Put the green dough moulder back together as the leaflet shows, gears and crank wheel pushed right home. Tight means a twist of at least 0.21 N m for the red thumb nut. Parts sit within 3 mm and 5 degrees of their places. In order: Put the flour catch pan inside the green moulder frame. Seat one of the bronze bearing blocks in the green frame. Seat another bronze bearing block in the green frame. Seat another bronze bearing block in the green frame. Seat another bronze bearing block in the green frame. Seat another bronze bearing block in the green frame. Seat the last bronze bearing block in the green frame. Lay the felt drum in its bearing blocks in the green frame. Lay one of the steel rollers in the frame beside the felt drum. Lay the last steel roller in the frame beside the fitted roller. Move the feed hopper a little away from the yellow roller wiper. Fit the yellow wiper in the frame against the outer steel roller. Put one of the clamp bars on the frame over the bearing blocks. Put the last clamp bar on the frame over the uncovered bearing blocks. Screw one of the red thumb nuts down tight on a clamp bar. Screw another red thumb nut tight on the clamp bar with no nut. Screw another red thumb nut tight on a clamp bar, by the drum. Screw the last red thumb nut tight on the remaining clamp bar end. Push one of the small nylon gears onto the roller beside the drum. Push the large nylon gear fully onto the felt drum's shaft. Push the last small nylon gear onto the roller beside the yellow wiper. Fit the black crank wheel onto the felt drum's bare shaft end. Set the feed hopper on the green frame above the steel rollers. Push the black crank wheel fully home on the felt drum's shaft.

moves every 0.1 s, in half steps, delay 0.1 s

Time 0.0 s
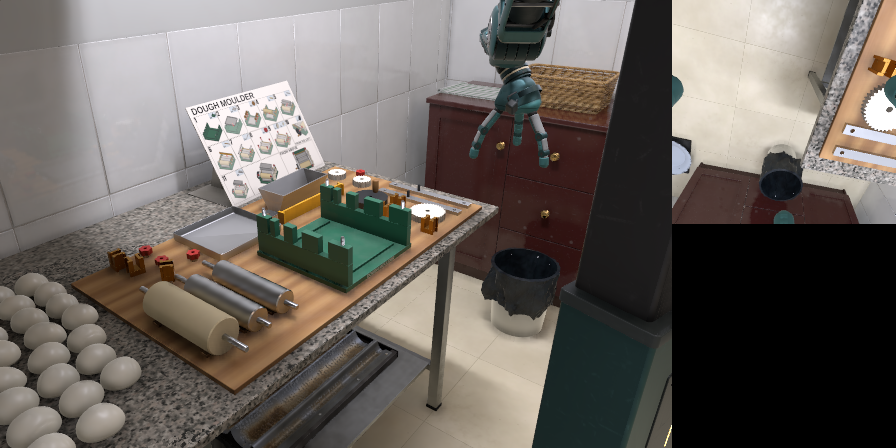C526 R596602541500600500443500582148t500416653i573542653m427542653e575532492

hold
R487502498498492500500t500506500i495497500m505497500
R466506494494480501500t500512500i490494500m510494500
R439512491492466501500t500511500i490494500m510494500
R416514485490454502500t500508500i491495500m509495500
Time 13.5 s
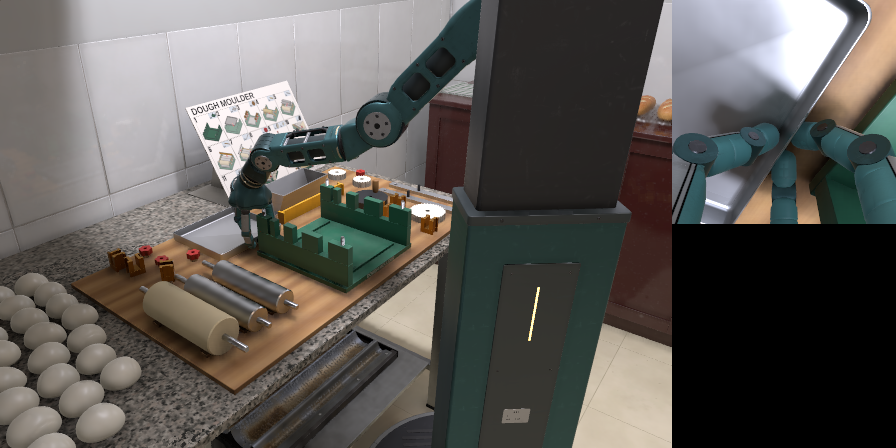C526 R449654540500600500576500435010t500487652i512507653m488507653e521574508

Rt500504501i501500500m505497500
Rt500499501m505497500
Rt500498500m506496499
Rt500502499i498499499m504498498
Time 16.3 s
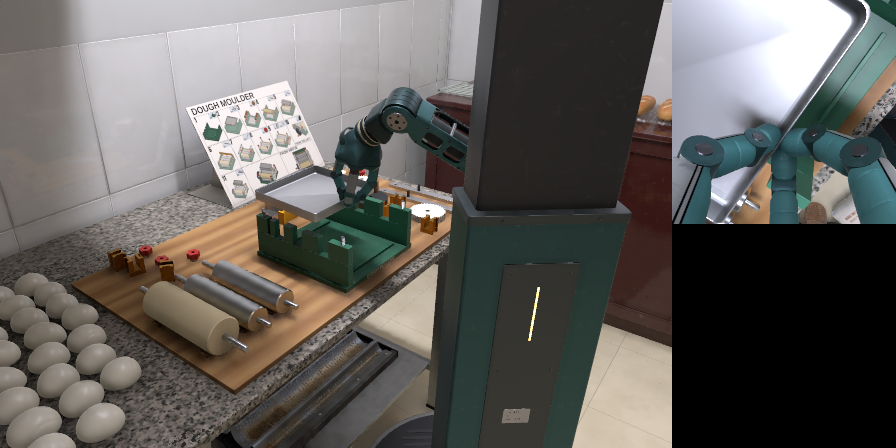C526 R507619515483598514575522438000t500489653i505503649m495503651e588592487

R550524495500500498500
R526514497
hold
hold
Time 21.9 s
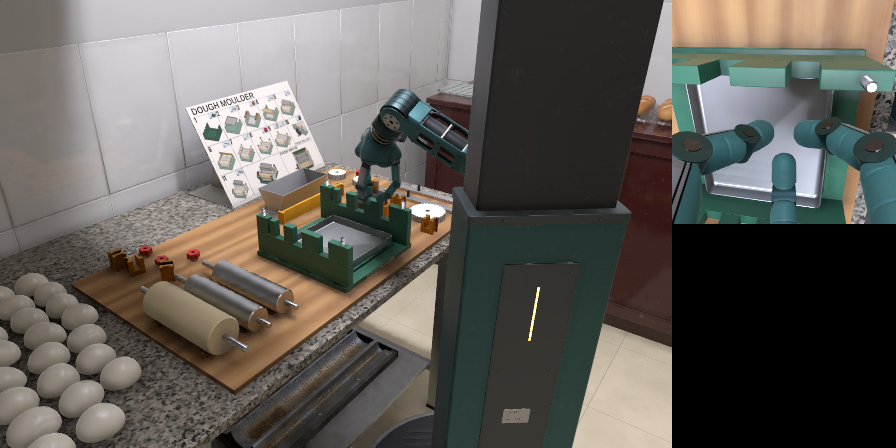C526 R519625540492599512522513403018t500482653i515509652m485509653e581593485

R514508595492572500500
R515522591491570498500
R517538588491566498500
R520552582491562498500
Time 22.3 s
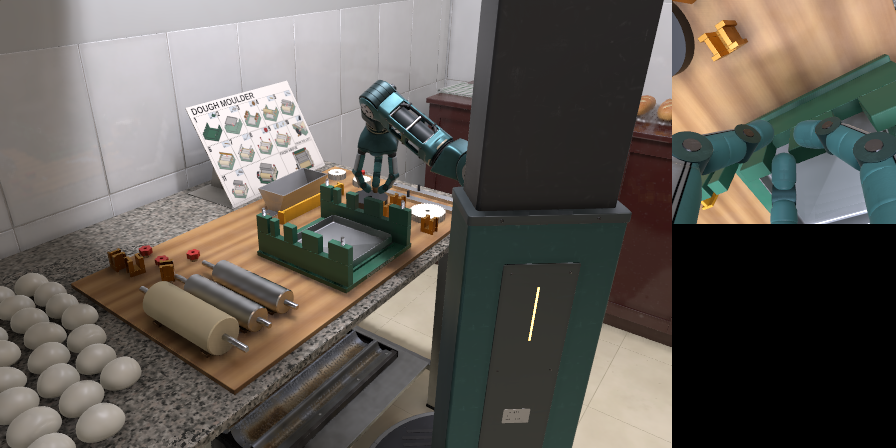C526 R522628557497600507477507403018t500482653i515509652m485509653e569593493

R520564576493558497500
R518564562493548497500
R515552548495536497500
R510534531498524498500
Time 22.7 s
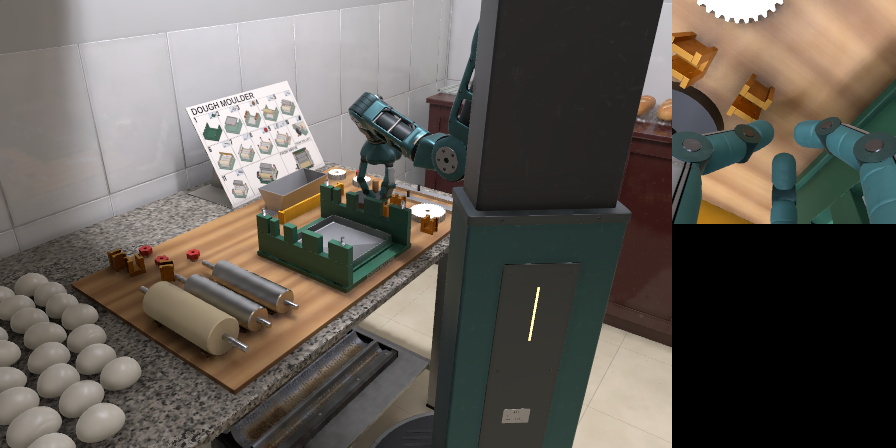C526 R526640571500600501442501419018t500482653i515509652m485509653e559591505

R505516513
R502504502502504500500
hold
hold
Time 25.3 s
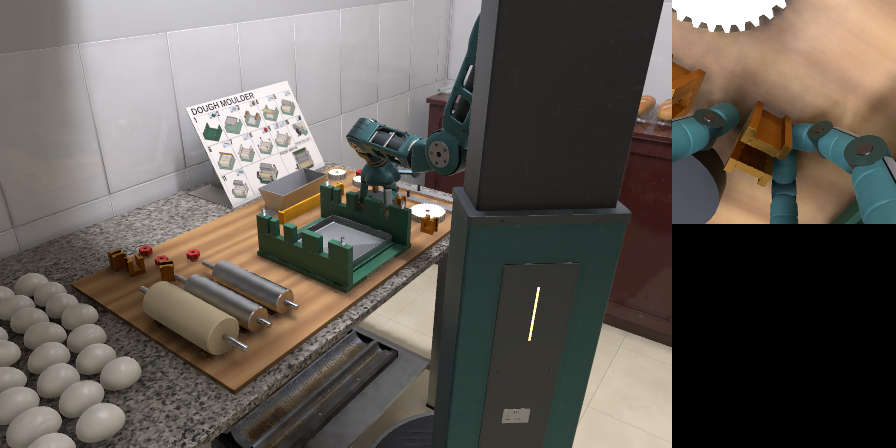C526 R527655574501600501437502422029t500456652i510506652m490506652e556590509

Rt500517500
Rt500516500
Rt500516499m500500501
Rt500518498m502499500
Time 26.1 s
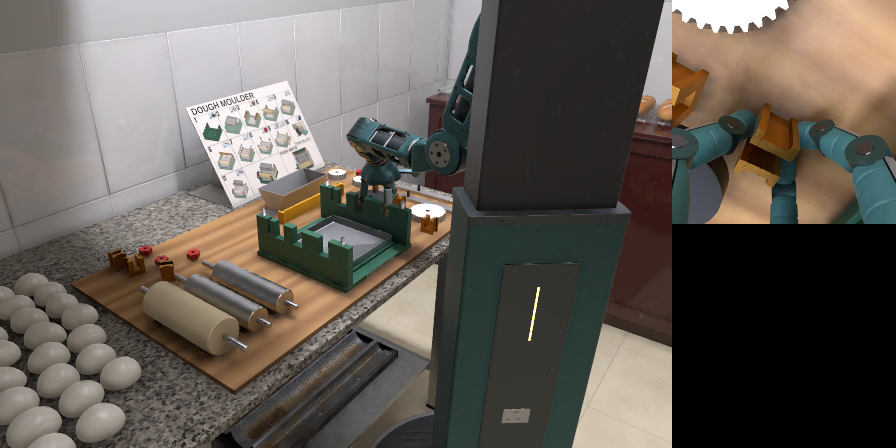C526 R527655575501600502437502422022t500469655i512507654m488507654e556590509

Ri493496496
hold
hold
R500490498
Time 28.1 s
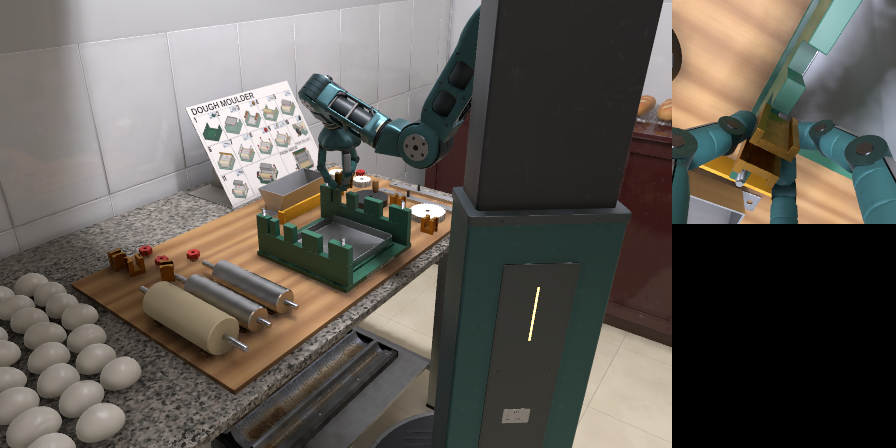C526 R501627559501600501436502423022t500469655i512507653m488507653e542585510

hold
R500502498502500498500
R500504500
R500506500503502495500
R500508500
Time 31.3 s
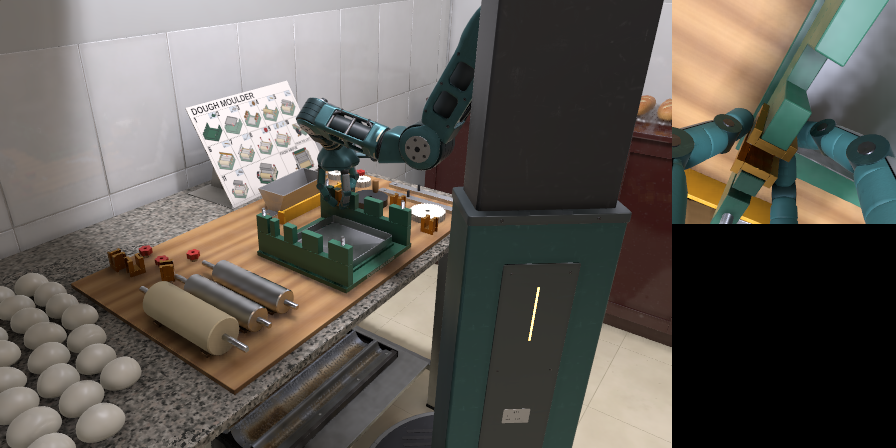C526 R501638559504600503436505424027t500466655i514508653m486508653e543586509

Rt500496498i512507499m488507499
Rt500493498i518510499m481511499
Rt500492498i516509499m483510499
Rt500496499m491505500
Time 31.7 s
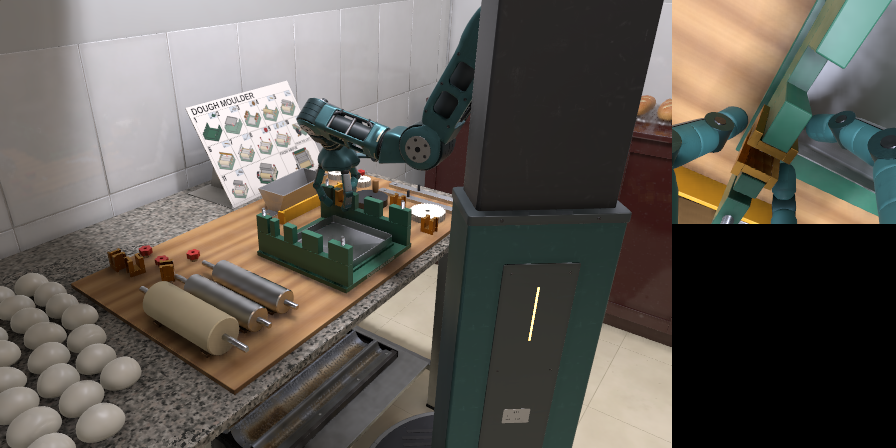C526 R501639559504600503436505424056t500459653i529517652m470517652e543586509

Rt500501500
Rt500504500
Rt500504500
hold
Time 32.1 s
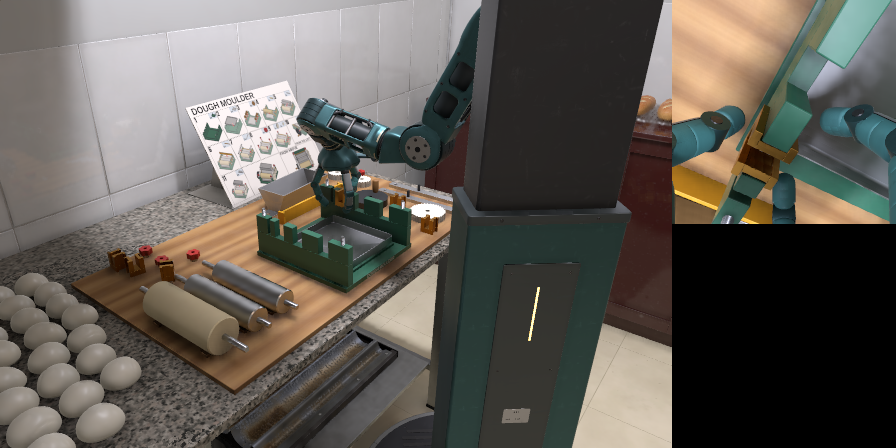C526 R501639559504600503436505424060t500461653i533519652m467519652e543586509

R500492500
R500476500t500501500
R504460501
R515446503
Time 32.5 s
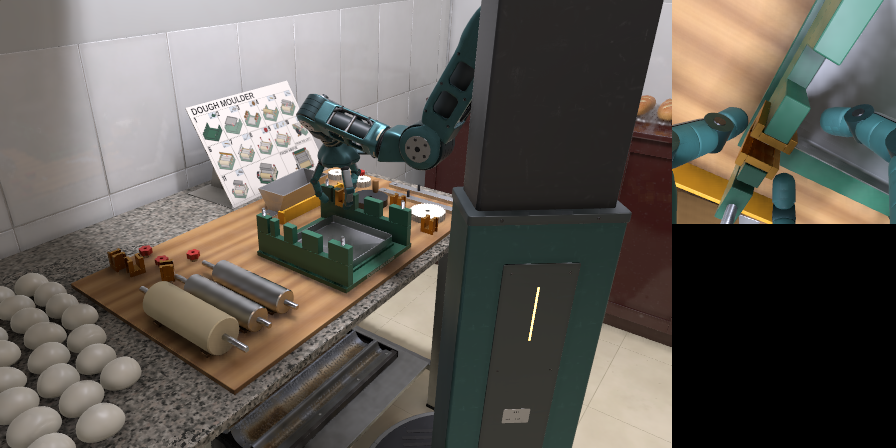C526 R501634559504600503436505424059t500463653i533519652m467519652e543586509

R535446503
R556454504498498500500
R576474504
R588496502498500500500
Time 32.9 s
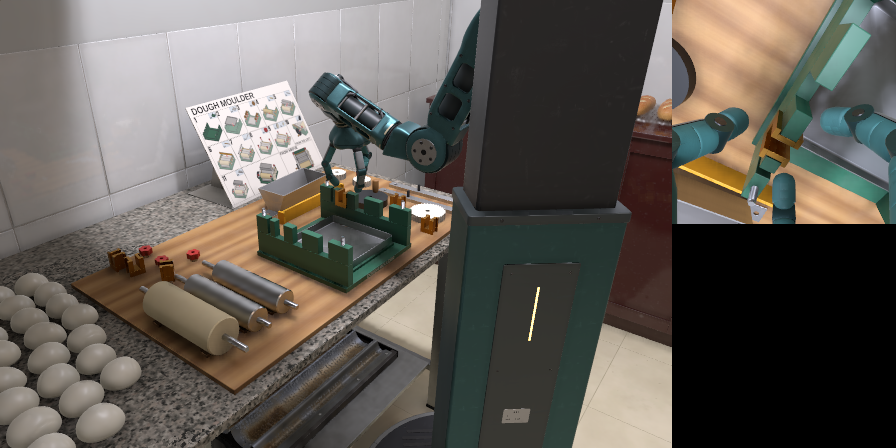C526 R512624560503600502436504423059t500463653i533519652m467519652e549588507

R593518497498500500500
R592532491498500500500
R589540485
R588546481500500500500
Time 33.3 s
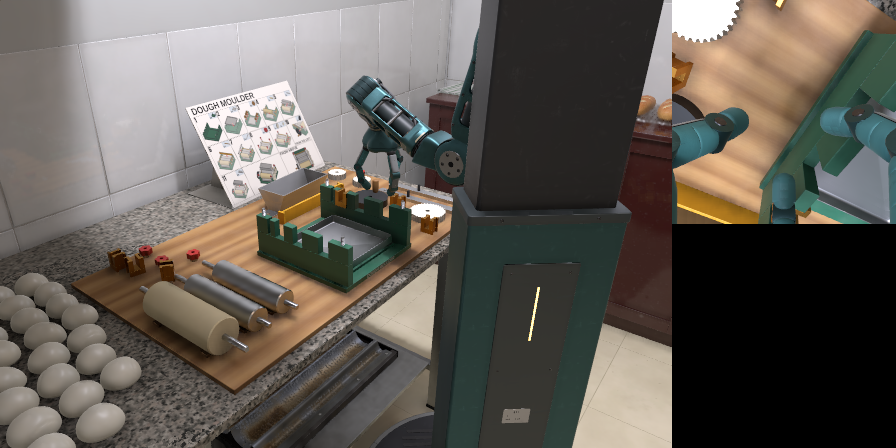C526 R529629559502600501436502423059t500463653i533519652m467519652e560592502

R584548480
R581546478
R570540481500500502500
R554530484502500502500
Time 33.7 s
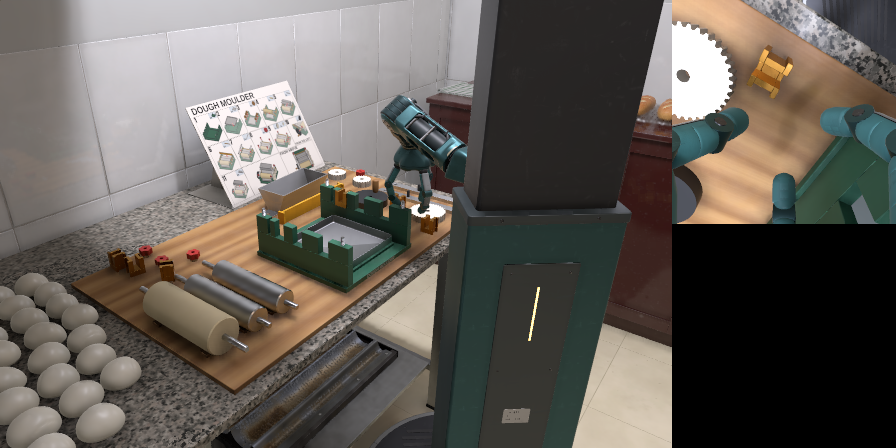C526 R549640554501600501436501423059t500463653i533519652m467519652e575593487

R535520489
R515508495
R504502499
hold
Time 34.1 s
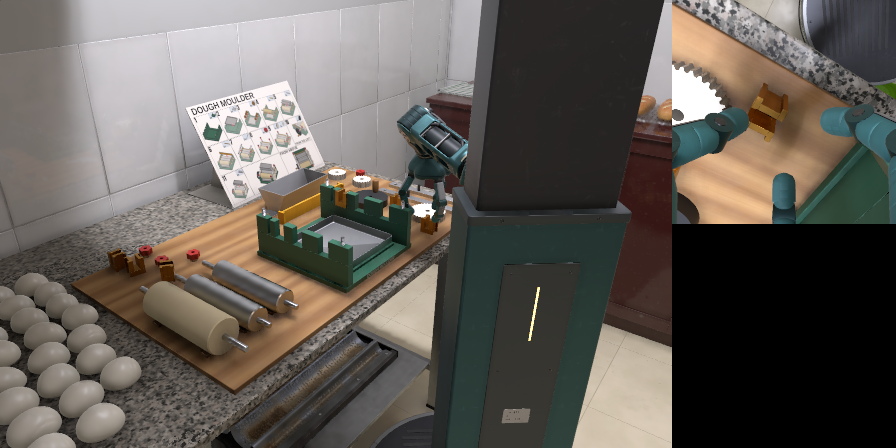C526 R553642552501600502436502423059t500463653i533519652m467519652e577593483

hold
Rt500493500i493496502m507496502
hold
Ri493496502m507496502
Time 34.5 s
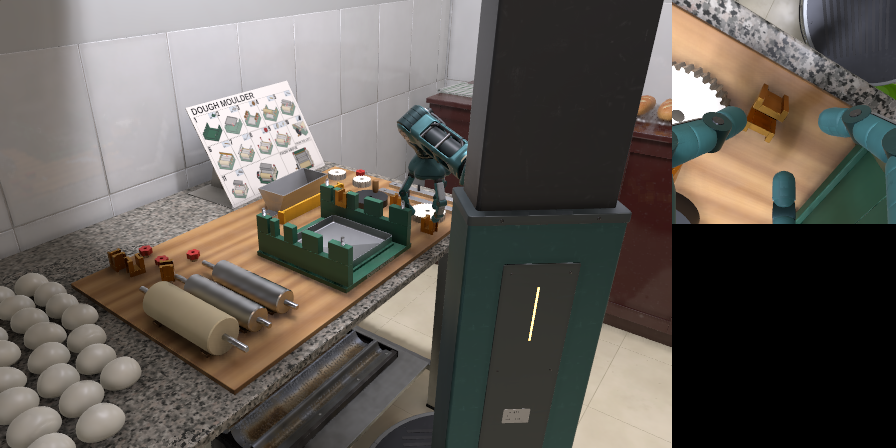C526 R553642552501600502436502423055t500458653i529517654m472516654e577593483

Ri492495502m509495501
Ri491495500m510494499
Ri489494499m512493498
Ri489493497m510494497
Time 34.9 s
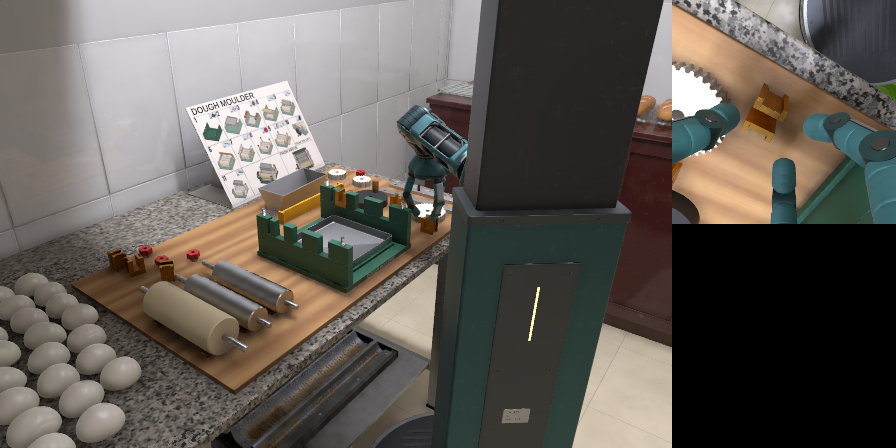C526 R553642552501600502436502423040t500456653i519511655m483510654e577593483

Rm507496498
hold
hold
R500510500
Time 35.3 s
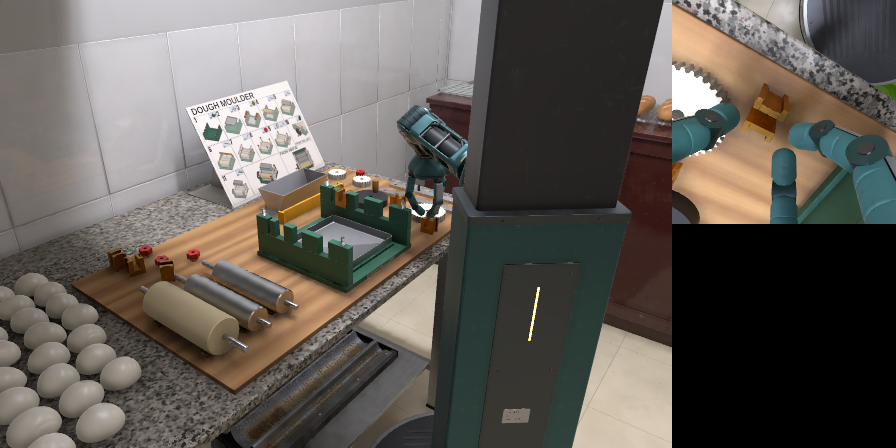C526 R553642552501600502436502423030t500456653i511506652m489506652e577593483

R498522502
R498532502
R500536502500498500500
R500538500
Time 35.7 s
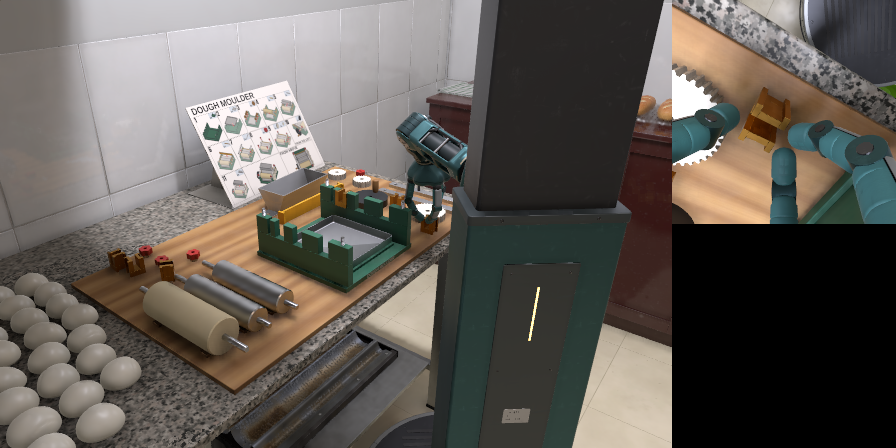C526 R553647553501600502436502423029t500456653i511506652m489506652e577593483

R500536500
R500528500500500500500
R500518500
R500508500
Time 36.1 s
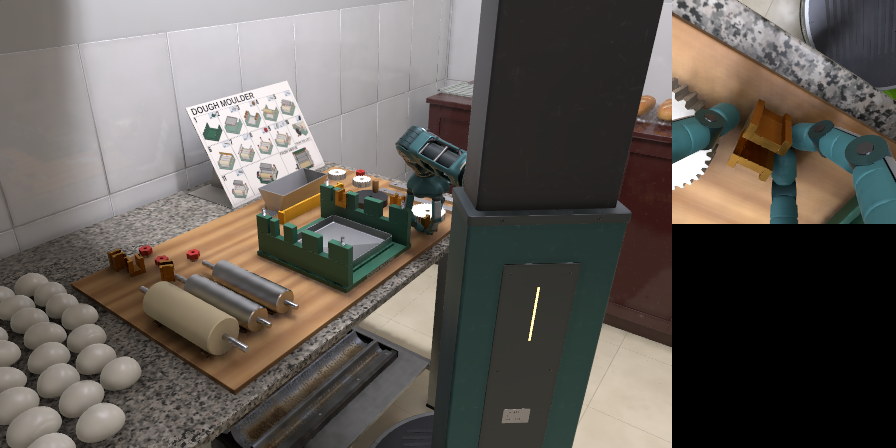C526 R553654553501600501437502422029t500456653i511506652m489506652e577593483

hold
hold
Rt500510500
Rt500517500
Rt500516500
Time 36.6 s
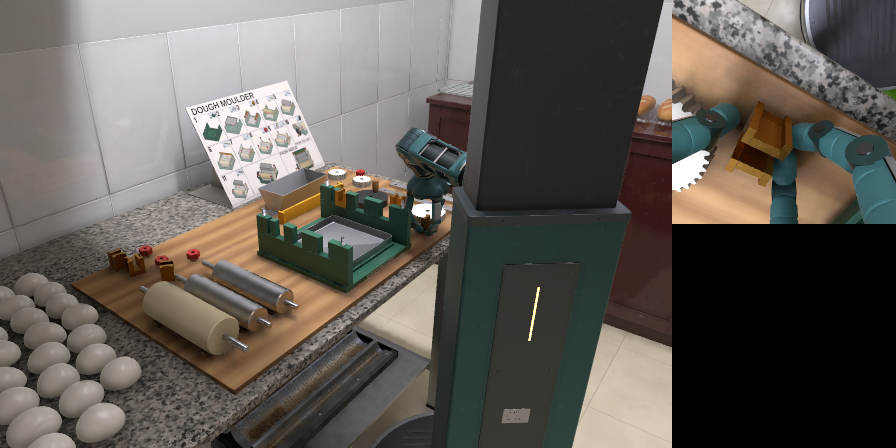C526 R553655553501600501437502422027t500458653i511506652m489506652e577593483

Rt500516499
Rt500519496i499499500
Rt500522494i498499500m502499500
Rt500526491i496498499
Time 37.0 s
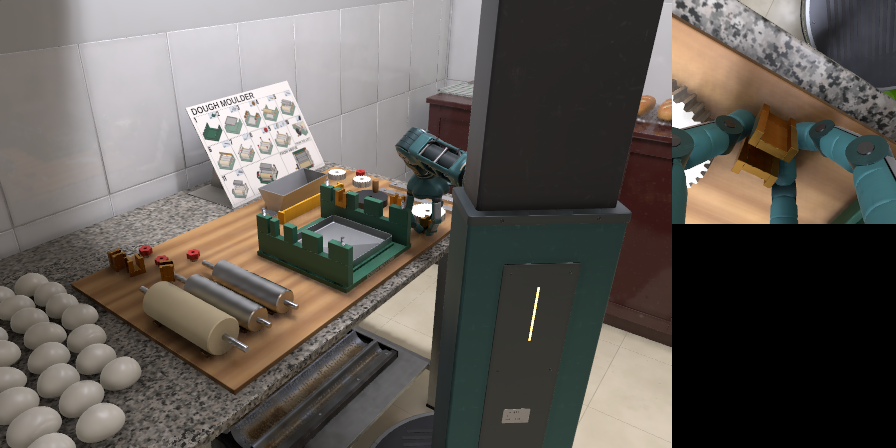C526 R553654553501600502437502422022t500469655i512507654m488507653e577593483

Rt500528488i495497498m504498499
Ri493496497m505497498
Rt500529487i492495496m506496497
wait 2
R498488498
R496472499
R487452498503504506500
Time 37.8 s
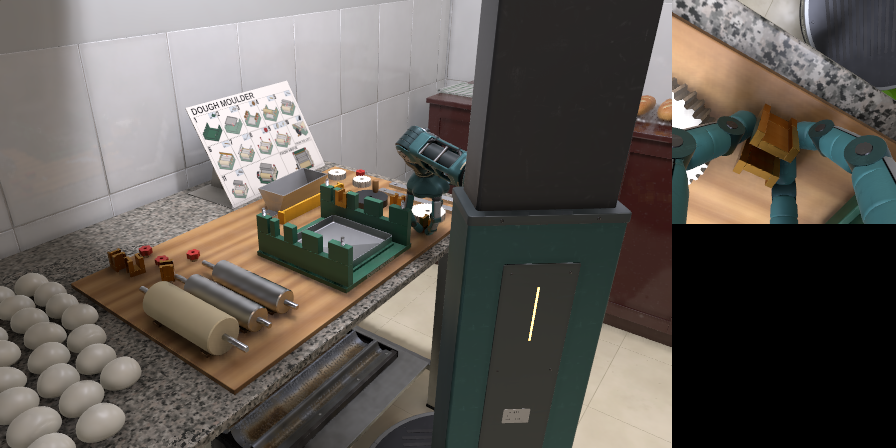C526 R553652553501600501437502423022t500469655i512507653m488507653e577593483

R475434495504508511500
R457424490506512519500
R445420488509514525500
R435420482509516527500
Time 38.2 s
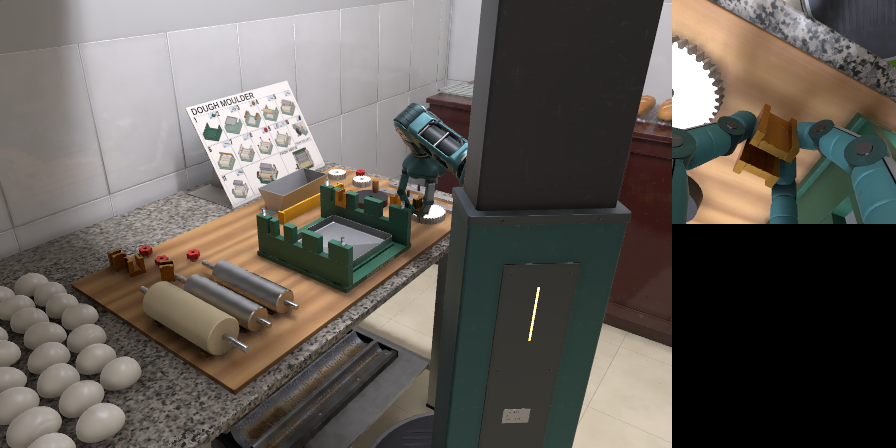C526 R546639551491599506432498427022t500469655i512507653m488507653e578593483

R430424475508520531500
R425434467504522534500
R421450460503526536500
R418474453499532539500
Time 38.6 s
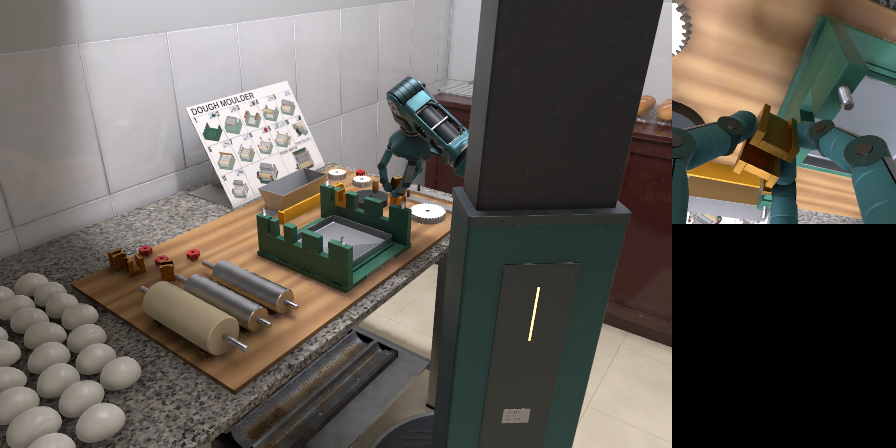C526 R530624546471594514423486437022t500469655i512507653m488507653e578593485

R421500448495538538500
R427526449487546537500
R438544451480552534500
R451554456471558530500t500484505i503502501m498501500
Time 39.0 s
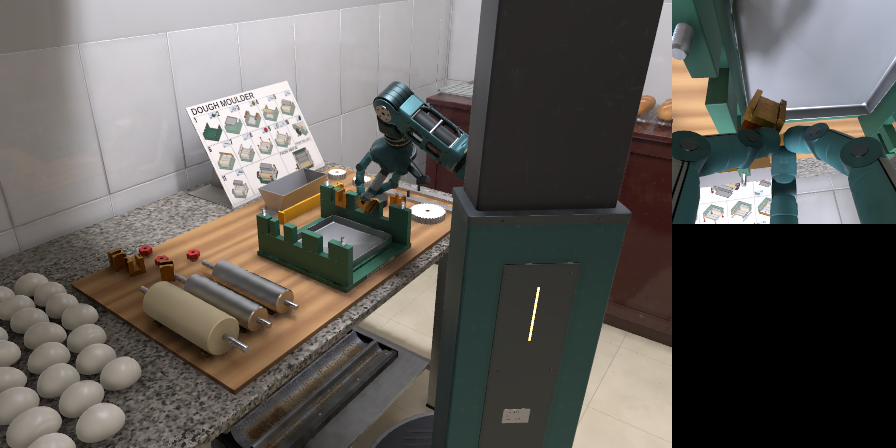C526 R512626534450584523415458469000t500494644i507504651m492505652e580593486

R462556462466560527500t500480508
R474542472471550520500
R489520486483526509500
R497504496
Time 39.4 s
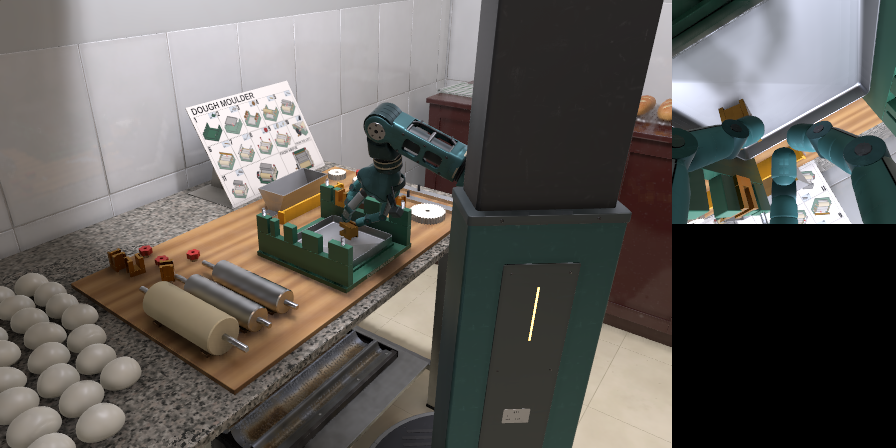C526 R506634528447581526417444506016t500474652i510506652m489506652e580593486

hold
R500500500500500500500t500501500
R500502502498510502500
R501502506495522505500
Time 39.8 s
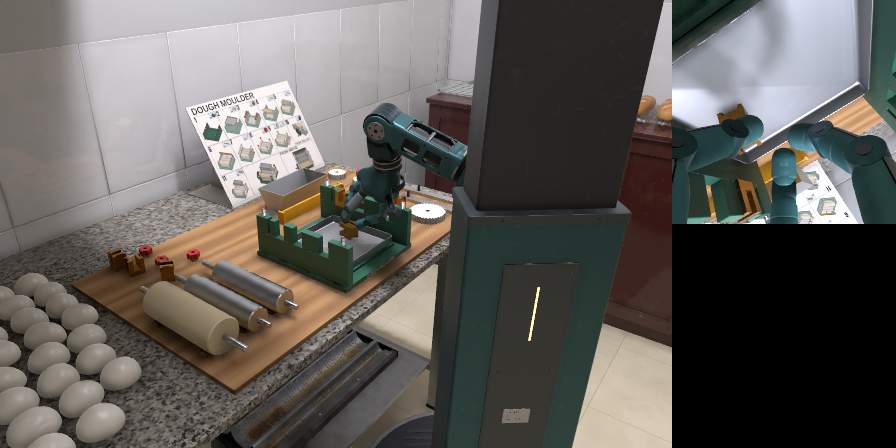C526 R506634528447581526418443509016t500475652i511506652m489506652e579593486

R502504510493538507500
R501504514490552510500
R501504516488560512500
R501504518486564511500
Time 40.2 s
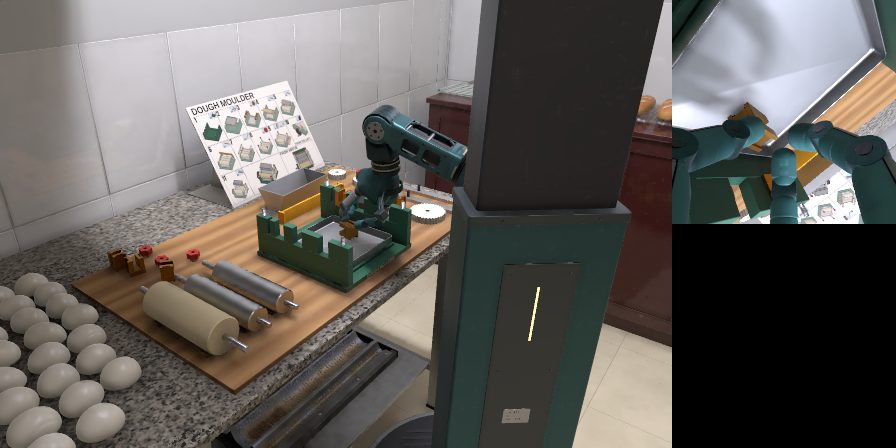C526 R506635531452580537428440535016t500475652i511506652m489506652e579593486

R501502518486564511500
R501500516486564511500
R501500516485566509500
R501500518483566509500
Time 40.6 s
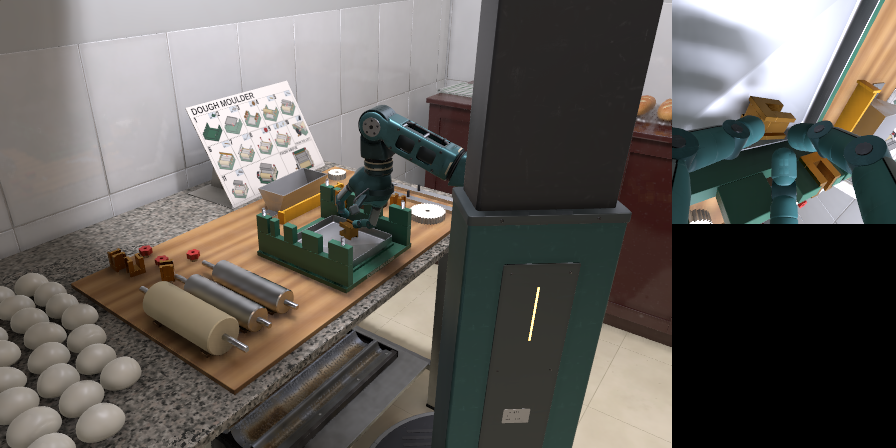C526 R507635535466581548458441569016t500475652i511506652m489506652e576593488

R501500518483566509500
R501500516485566509500
R501500516485566507500
R503502516485566507500
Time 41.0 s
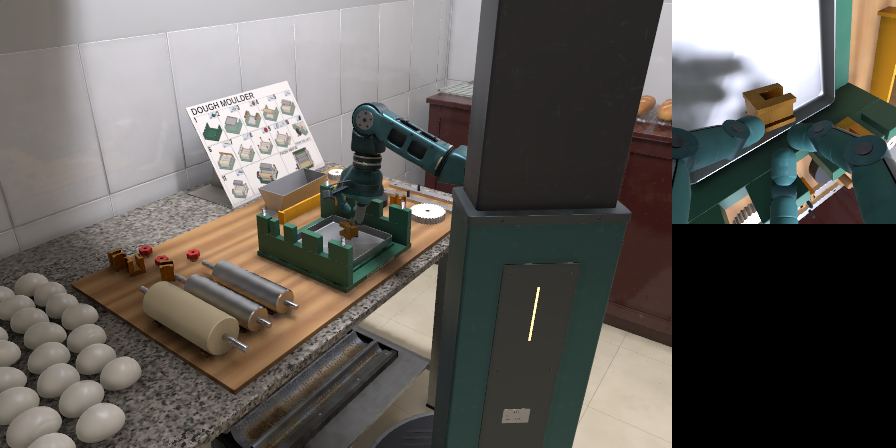C526 R508636538486585551501449586016t500475652i511506652m489506652e571594490

R503502516485566507500
R503504516485566507500
R501504518485564507500
R501504518487562507500
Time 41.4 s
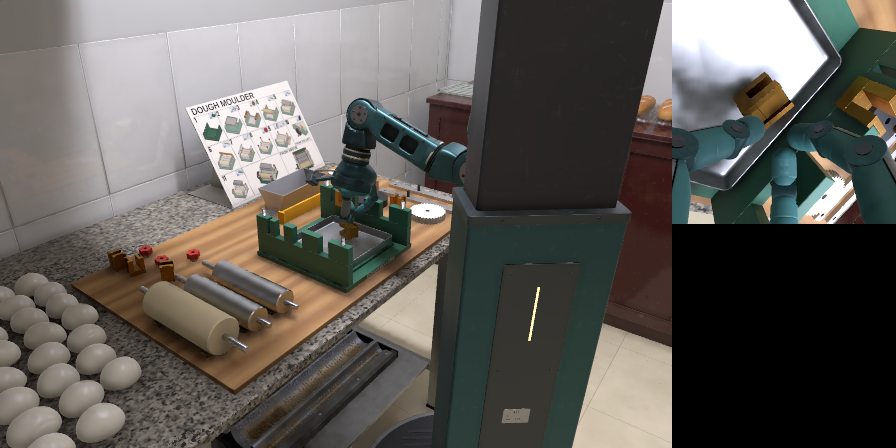C526 R509637542505590543545459580016t500475652i511506652m489506652e567593494

R503502514489552506500
R502502512491540506500
R501502508494524503500
R502500502
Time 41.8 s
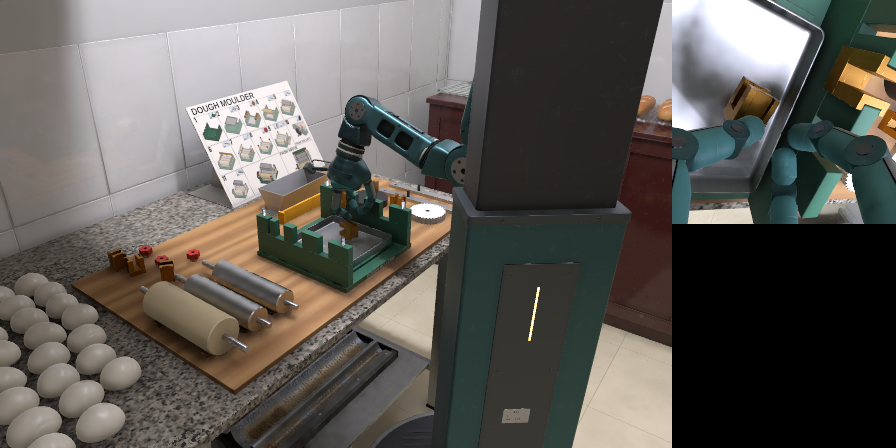C526 R509637545515594532572468562016t500475652i511506652m489506652e564593497

hold
hold
Rt500494500i498499500m502499500
Rt500483500
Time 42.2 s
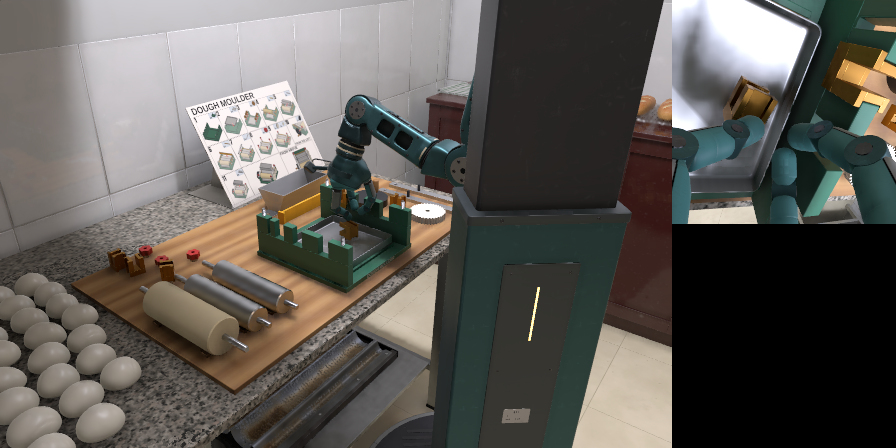C526 R510637544515594532573468561016t500475652i511506652m489506652e564593497

Rt500482500
Rt500486500
hold
hold
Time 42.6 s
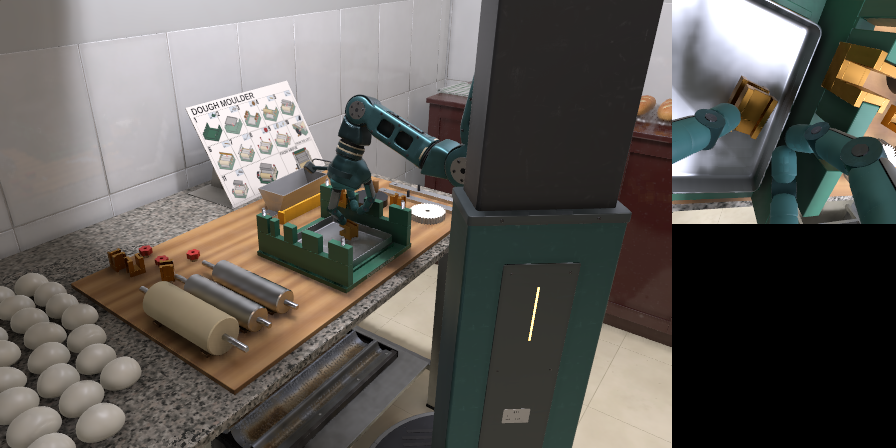C526 R510637544515594532572468561027t500455653i509505652m491505652e564593497

hold
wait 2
R500512500
R500522498
R502528498
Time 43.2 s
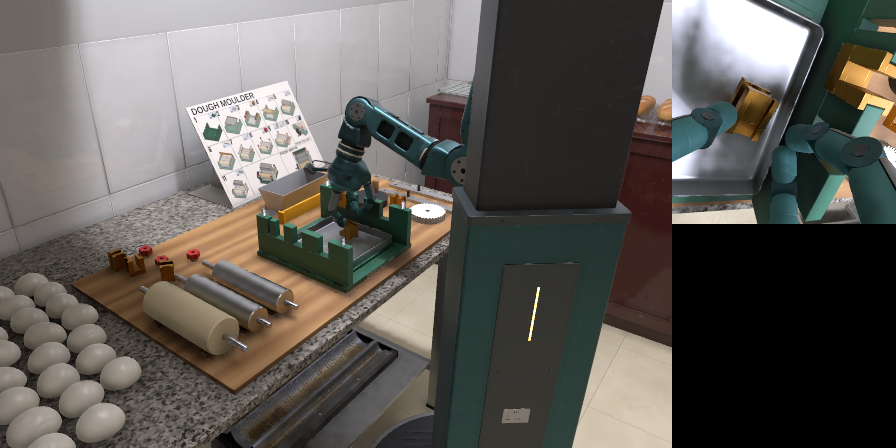C526 R510639544515594532572468561028t500454653i509505652m491505652e564593497

R502530498
R500528498
R498522498498498502500
R493512497494498501500
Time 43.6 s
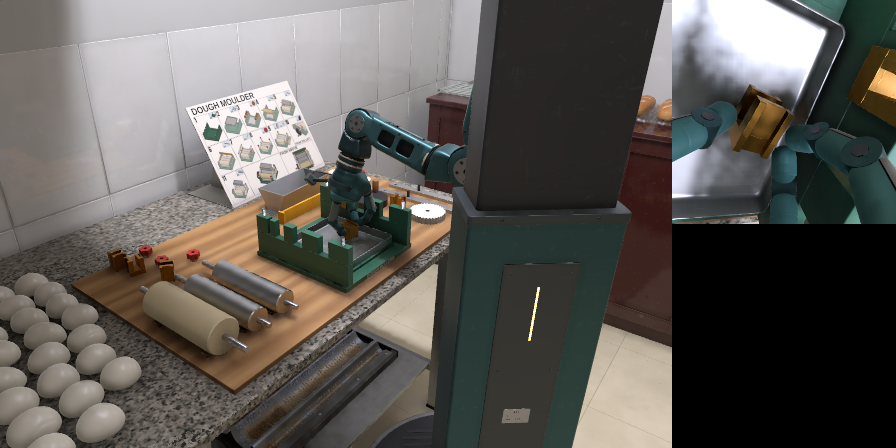C526 R510645544515594532572468561028t500454653i509505652m491505652e565593496

R491506496492500500500
R489500494490500500500
R488500490488500502500
R488498490486498503500
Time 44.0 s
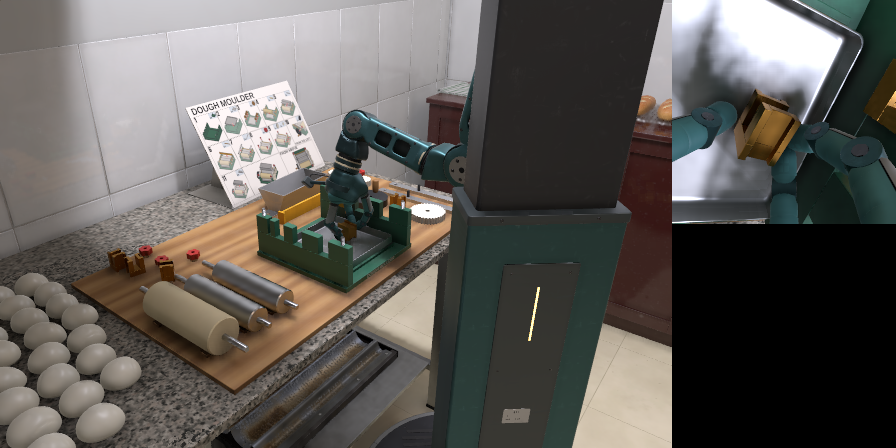C526 R507646542514596525572473564028t500454653i509505652m491505652e563593498

R488498490486498501500
R488500490486498501500
R488500488484498501500
R490500490484496501500
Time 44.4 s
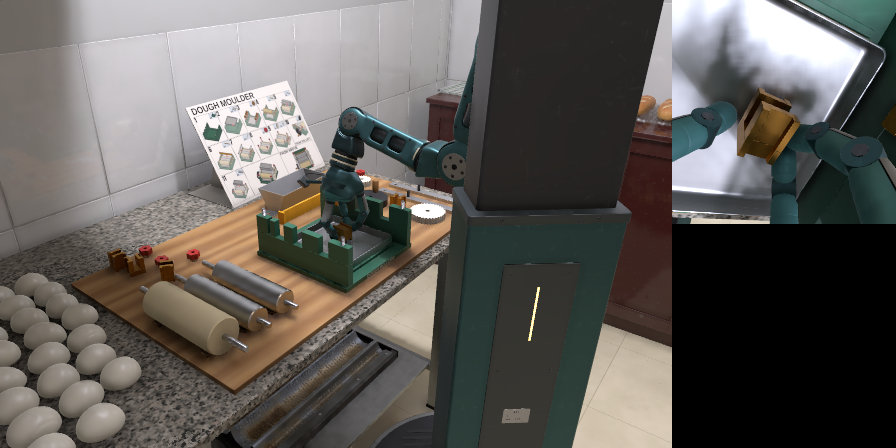C526 R505646540513598514571481567028t500454653i509505652m491505652e560592501

R490500492482496499500
R493500497477498496500
R499502504472502491500
R501506506469502488500
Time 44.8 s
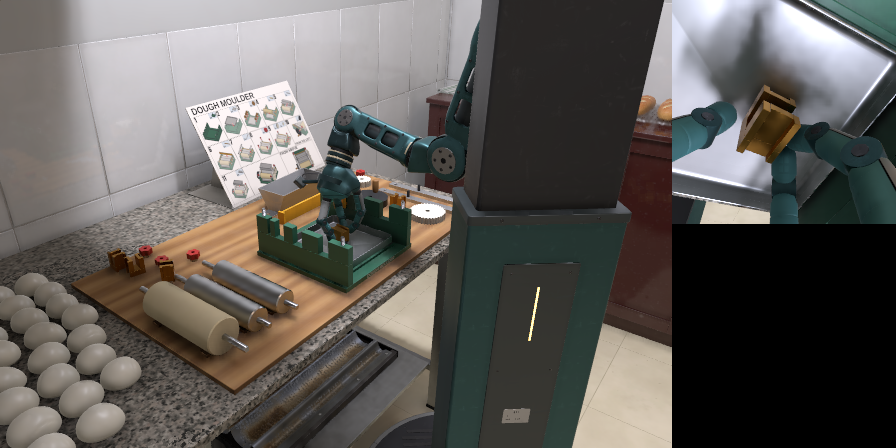C526 R503646538515599501570489571028t500454653i509505652m491505652e556591504

R503508506469502486500
R503508504468502482500
R500508502468504480500
R498510500470504479500
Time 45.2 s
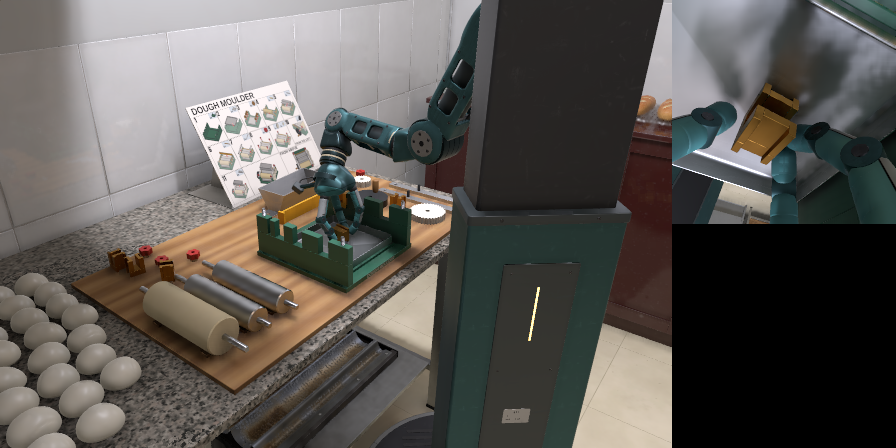C526 R504648539527594477570497571028t500454653i509505652m491505652e548586515

R496510503474502479500
R496508503478500482500
R500506500483500485500
R502504498490500492500
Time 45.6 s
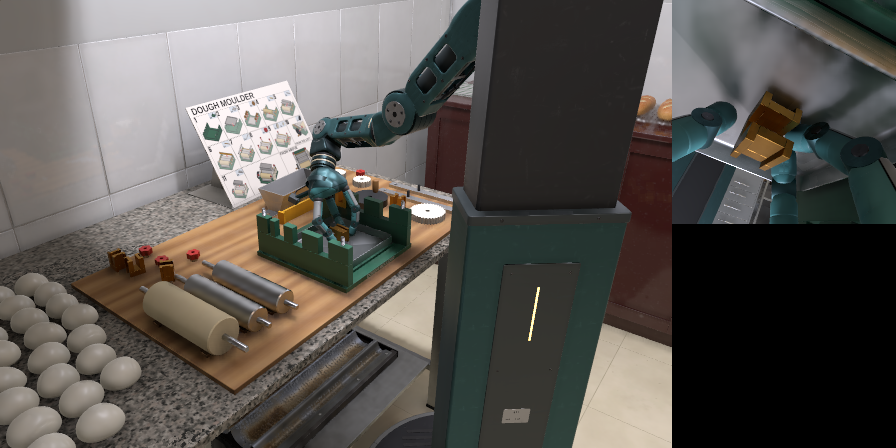C526 R504649538539583460571500570028t500454653i509505652m491505652e536575529

R502500498497500496500
hold
Ri501501501
hold
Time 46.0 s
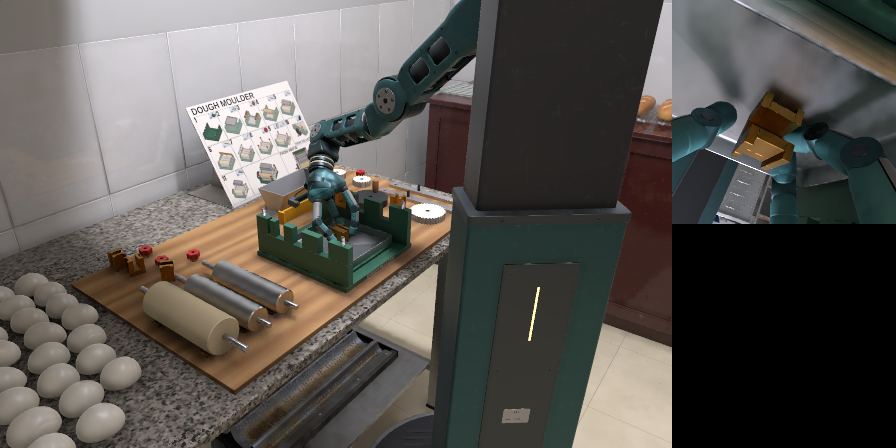C526 R504649538541581458571500570027t500454653i508505652m491505652e532569533

R498502502
Ri501500500
R498500502i502501500
Ri503502501
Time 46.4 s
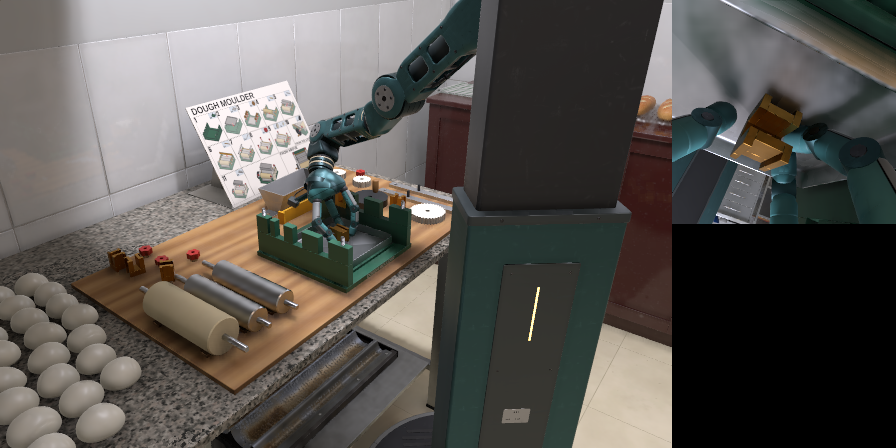C526 R504649538541581458571500570027t500454653i508504652m491505652e531568534

Ri504502501
Ri504502502
Rt500511500
Rt500518500
Rt500518500i503502503
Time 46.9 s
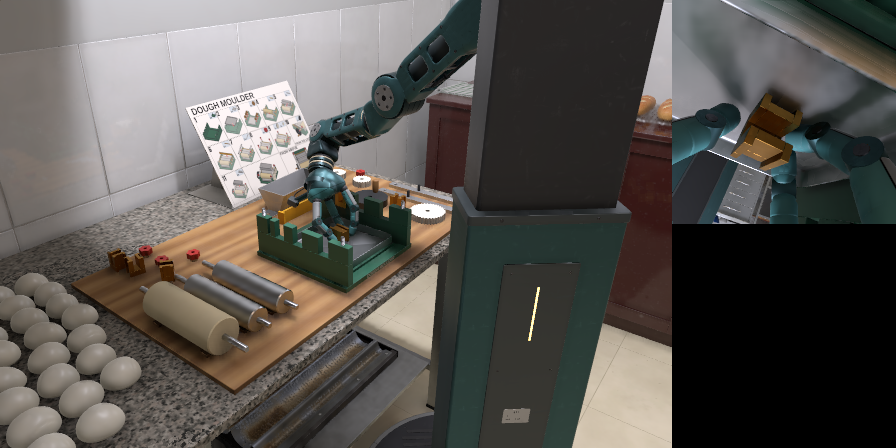C526 R504649538541581458571500570024t500460653i509505652m491505652e531568534

Rt500516499
Rt500520497
Rt500523494i502501502m502499500
Rt500527491i502501501m503498500
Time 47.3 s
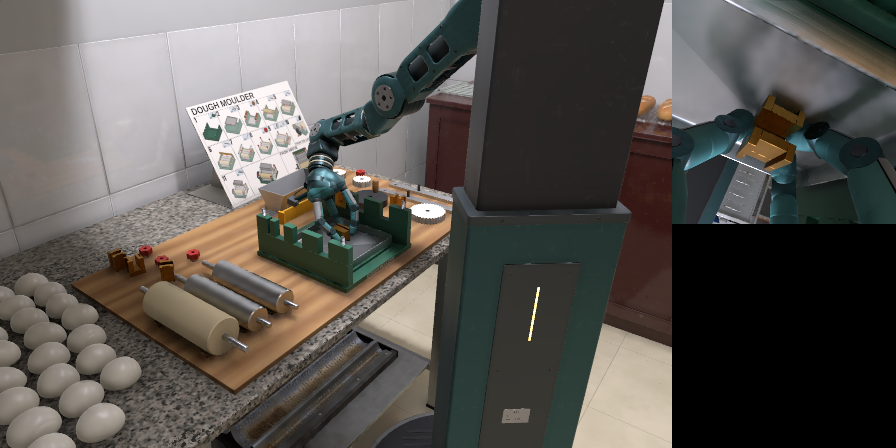C526 R504649538541581458571500570020t500468656i510505654m490506653e531568534

Rt500529488i501500499m505497499
Ri500500498m506497498
Ri499500497m507496496
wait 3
R500494500
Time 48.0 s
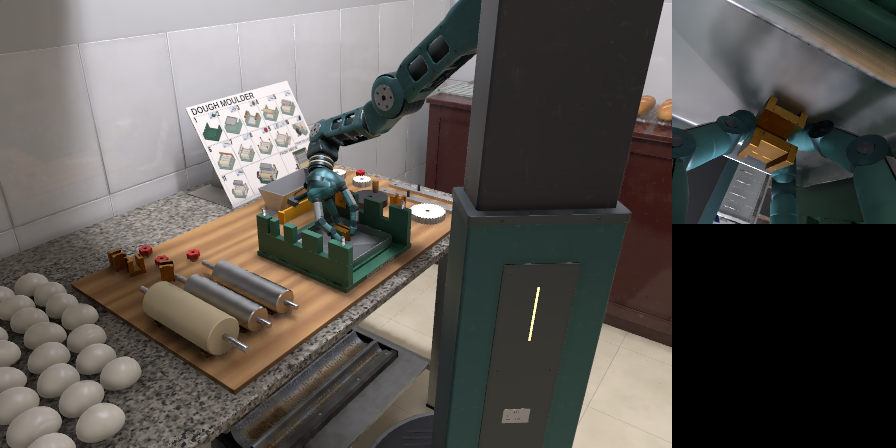C526 R504649538541581458571500570020t500468655i511506652m490506654e531568534

R500482500502500502500
R495472495507498505500t500508497i497498501m502499499
R491466487512498508500t500513493i493496500m503498497
R488466478519498515500t500516492i492496500m504498496
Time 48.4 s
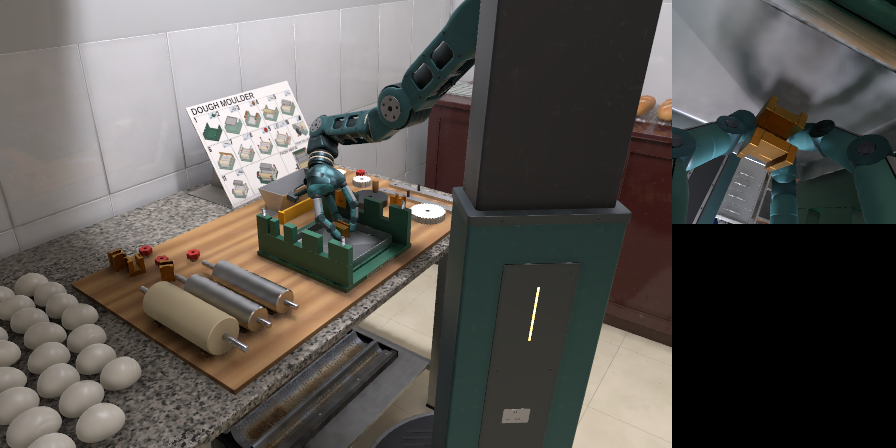C526 R503646538540583460571500571021t500468655i511507652m490506654e535574529

R485472472526498519500t500522491i491495498m505497496
R484474468531498525500t500528488i490494496m507496496
R481472463538498529500i490494494m508495497
R484470456541498535500
